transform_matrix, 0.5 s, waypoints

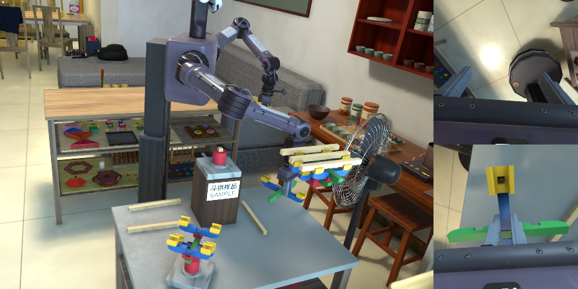R 523 -303 91, 4 3 -100, -57 -82 -5, 14. L 398 332 176, 0 0 -100, 0 -100 0, 110. Base. Camera 349 -1645 854, -9 91 -41, 99 14 10
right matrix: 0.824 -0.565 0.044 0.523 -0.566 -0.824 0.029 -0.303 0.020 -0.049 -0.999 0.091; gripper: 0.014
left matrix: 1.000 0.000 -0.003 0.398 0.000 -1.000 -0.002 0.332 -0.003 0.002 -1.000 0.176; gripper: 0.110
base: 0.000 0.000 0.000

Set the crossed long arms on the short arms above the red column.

right matrix: 0.830 -0.441 0.341 0.436 -0.524 -0.827 0.205 -0.352 0.192 -0.349 -0.917 0.257; gripper: 0.000
left matrix: 1.000 0.000 -0.002 0.397 0.000 -1.000 -0.002 0.332 -0.002 0.002 -1.000 0.177
